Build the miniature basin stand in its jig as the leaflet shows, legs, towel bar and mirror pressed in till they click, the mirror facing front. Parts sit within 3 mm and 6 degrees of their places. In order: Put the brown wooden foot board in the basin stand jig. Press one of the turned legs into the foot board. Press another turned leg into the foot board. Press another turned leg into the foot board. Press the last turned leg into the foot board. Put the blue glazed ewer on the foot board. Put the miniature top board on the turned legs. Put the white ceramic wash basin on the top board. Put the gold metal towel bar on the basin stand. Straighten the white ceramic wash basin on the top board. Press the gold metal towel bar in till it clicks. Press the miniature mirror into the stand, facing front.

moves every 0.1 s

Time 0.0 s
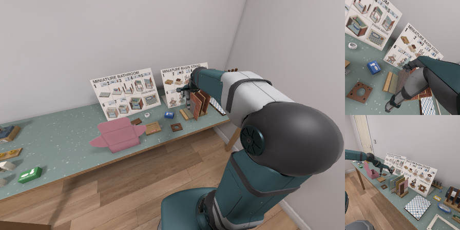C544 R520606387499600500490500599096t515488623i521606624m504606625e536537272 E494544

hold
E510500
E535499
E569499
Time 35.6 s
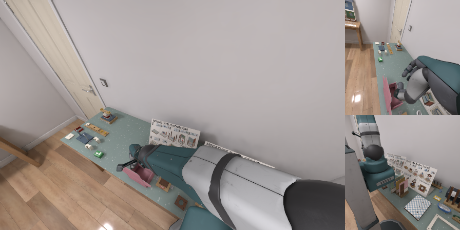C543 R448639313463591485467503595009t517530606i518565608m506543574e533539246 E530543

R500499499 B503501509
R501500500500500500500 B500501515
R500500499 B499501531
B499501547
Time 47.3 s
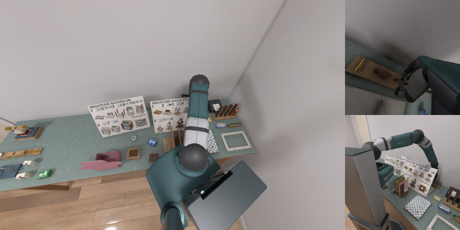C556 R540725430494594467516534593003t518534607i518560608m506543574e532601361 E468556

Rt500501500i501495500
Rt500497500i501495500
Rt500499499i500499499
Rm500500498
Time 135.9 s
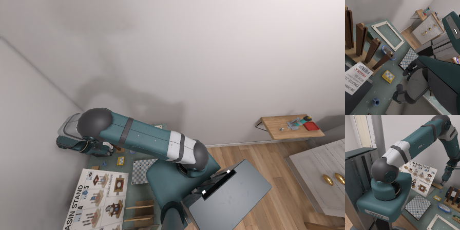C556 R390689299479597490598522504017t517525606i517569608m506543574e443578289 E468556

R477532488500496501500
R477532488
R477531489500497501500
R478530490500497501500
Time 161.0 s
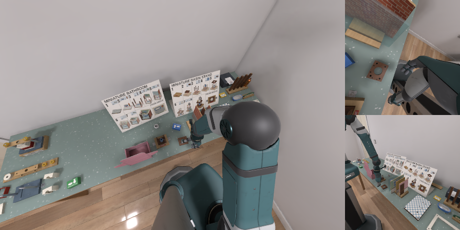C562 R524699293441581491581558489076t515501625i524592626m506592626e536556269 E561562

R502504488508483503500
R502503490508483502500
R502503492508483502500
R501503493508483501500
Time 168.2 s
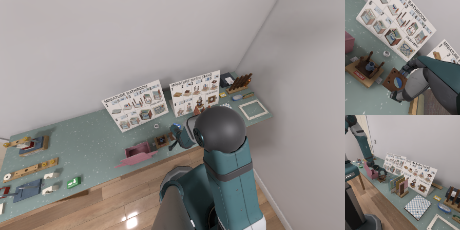C562 R501698311500600500464500593055t515511624i523580625m506581625e521559268 E561562

R499500500
hold
R499500500
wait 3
B496500496
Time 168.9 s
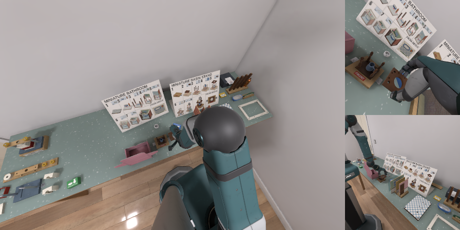C562 R501698311500600500464500593055t515511624i523580625m506581625e521559268 E561562

B484500485
B467501470
B454502460
B450502457
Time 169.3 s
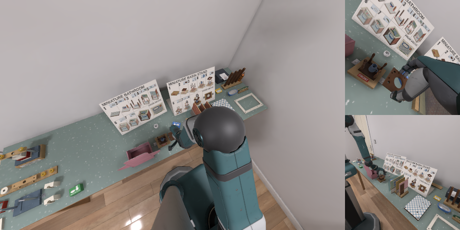C562 R501698311500600500464500593055t515511624i523580625m506581625e523559270 E561562

R501500500 B453501460
B463501468
B479500480
hold
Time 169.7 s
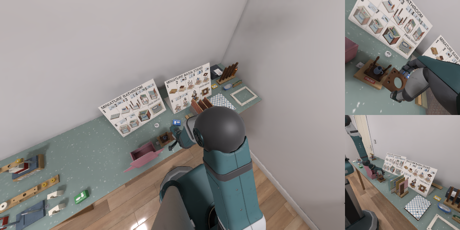C562 R502698311500600501464499593055t515511624i523580625m506581625e523559269 E561562

R501500501
hold
hold
hold
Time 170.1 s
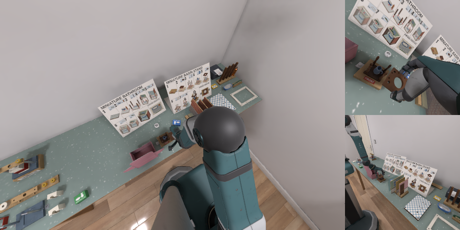C562 R501698311500600500464500593055t515511624i523580625m506581625e522559269 E561562

hold
hold
hold
R498500500
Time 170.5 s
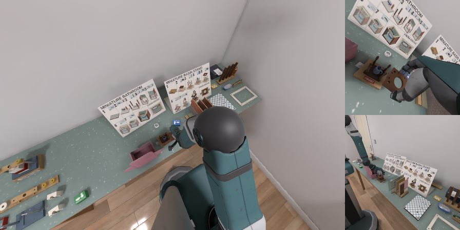C562 R501698311500600500464500593055t515511624i523580625m506581625e521559268 E561562

R489499500500497500500
R477498500500494500500
R465497499499492500500
R460498499499491500500
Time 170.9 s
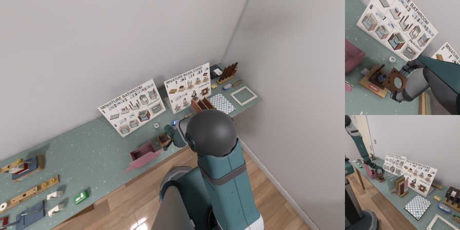C562 R492697311500600500458500591055t515511624i523580625m506581625e517559267 E561562

R467502499500493500500
R479506499500496500500
R489505499
hold
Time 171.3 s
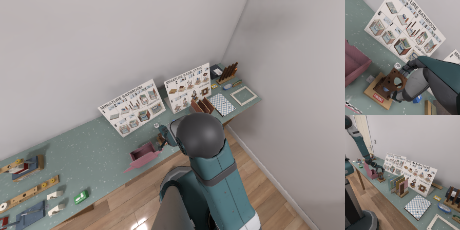C562 R482699311500600499451501587055t515511624i523580625m506581625e512561266 E561562

R499499499500500500500
hold
hold
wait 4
R500504499
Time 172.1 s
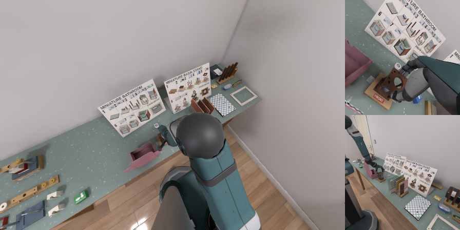C562 R482698311500600499451501587055t515511624i523580625m506581625e512561266 E561562

R499507499500501501500
R499507499
R500505500
R500505500
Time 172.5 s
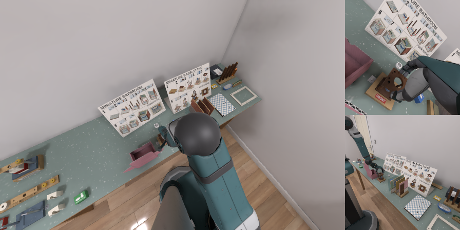C562 R482701310499600499452500588055t515511624i523580625m506581625e511563267 E561562

R500505500
R500505500
R500504500
R501503500
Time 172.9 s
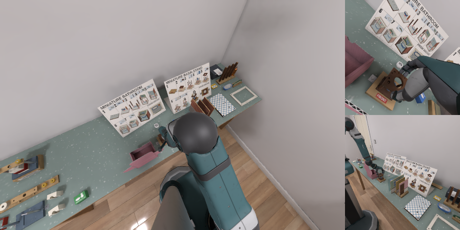C562 R482703310499600499452500588055t515511624i523580625m506581625e510565269 E561562

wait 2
Rt501512499i500494499m500494499
Rt500504500i500498500m500498500
Rt500499500i500501500m500501500
Rt500497500i500503500m500503500
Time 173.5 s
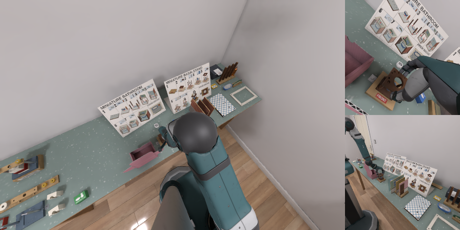C562 R482703311499600499452500588057t515509624i524581625m507582625e510565269 E561562

Rt500495500i500505500m500505500
Rt500494500i500508500m500507500
Rt500496500i500506500
Rt500499500i500503500
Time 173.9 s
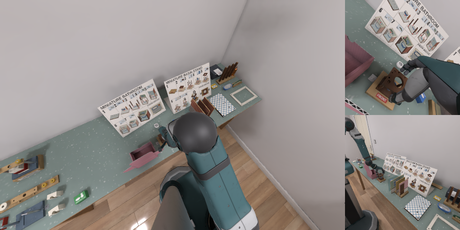C562 R482704311499600499452500588071t515504624i524589625m507589625e510565269 E561562

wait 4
R500499499
hold
hold
hold
R497491505
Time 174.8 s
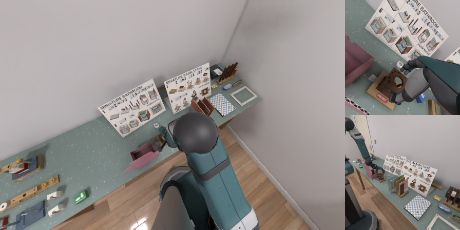C562 R482703310499600499452500588070t515504624i524590625m507590625e510565269 E561562

R492483513t500505500i500494500m500494500
R484483526m500490500
R477488538500499500500t500505500i500495500m500495500
R472492545t500505500i500495500m500495500
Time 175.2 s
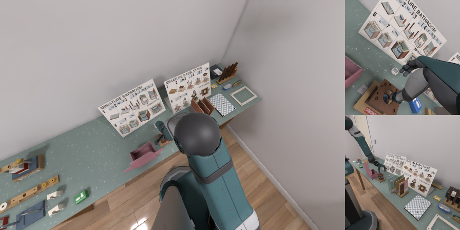C562 R476697321500600499451500587059t515509624i524584625m507582625e511564268 E561562

R472495545501499500500i500495500
R476509538501499500500t500504500
R482523529501499500500t500503500
R490528517
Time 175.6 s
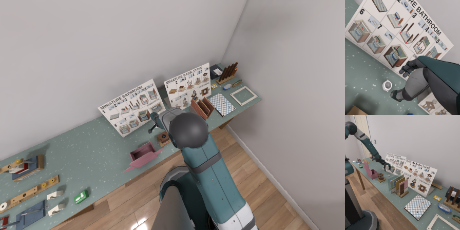C562 R466701337500600499450501587051t515513624i524579625m507579625e507574273 E561562

R496523506t500505500i500497500m500497500
R500514500t500501500i500501500m500500501
Rt500499500i500501500m500501500
hold
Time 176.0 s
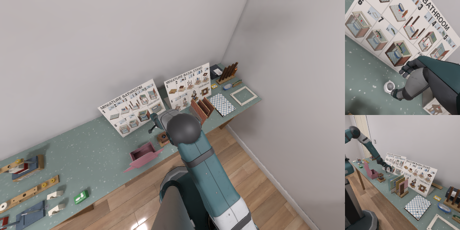C562 R465707339500600500450500587048t515515624i524579625m507579625e506580276 E561562

hold
hold
R500511499
R500523499
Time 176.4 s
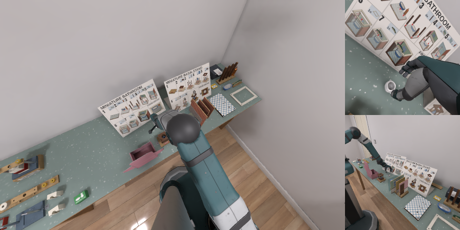C562 R465709339500600500450500587050t515514624i524579625m507580625e505581276 E561562

R500529500
R501527500
R501521499
R500514499
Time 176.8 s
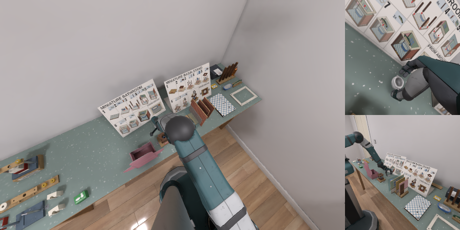C562 R465720338500600500450500587050t515514624i524579625m507580625e504590279 E561562

R500507500
hold
hold
Rt500505500i500495500m500495500
hold
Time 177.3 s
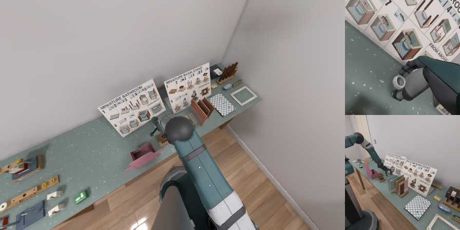C562 R465722338500600500450500587048t515515624i524578625m507578625e504591279 E561562

Rt500505500i500495500m500495500
Rt500504500i500495500m500495500
Rt500504500i500495500m500496500
Rt500504500i500495500m500496500
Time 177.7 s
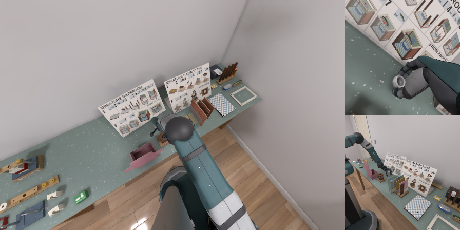C562 R465722338500600500450500587035t516521624i524571625m507572625e504591279 E561562

Rt500504500i500495500m500496500
Rt500505500i500495500m500496500
Rt500499500i500501500m500495500
Rt500503499i500498499m500500499
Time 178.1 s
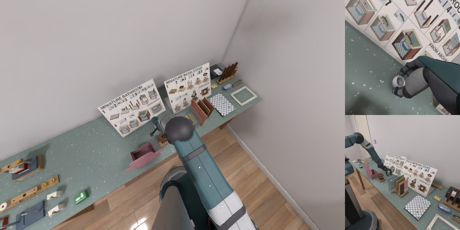C562 R465721338500600500450500587032t515522625i524569626m507568625e504591279 E561562

Rt500508498i499496499m500499499
hold
Rm500498500
hold
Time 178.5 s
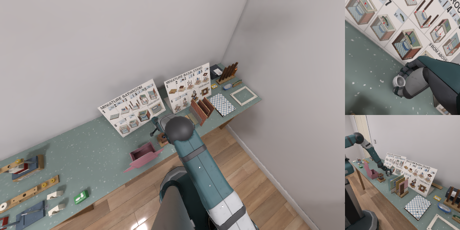C562 R465721338500600500450500587030t515524624i524568625m507569625e504591279 E561562

Rm500497499
hold
Rt501507499
R500498500
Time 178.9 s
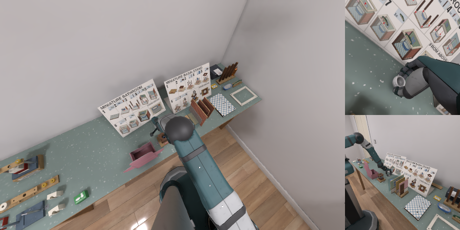C562 R465721338500600500450500587030t515524624i524568625m507569625e504591279 E561562

R500488500
R500475499i500495499
R502462497t501508499
R504454493i499495499m500497499
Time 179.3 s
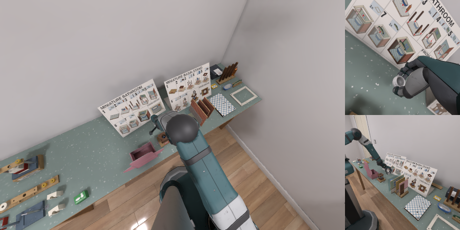C562 R466712338500600500450500587030t515524624i524568625m507569625e505583277 E561562

R510455484
R516462473t501509498m499496499
R522473464
R525484459
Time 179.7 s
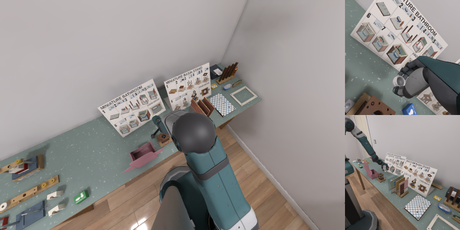C562 R473695326500600501450499587029t515524624i524568626m506568625e510566269 E561562

R526491458
R524495460499501500500
R518501470
R511505482
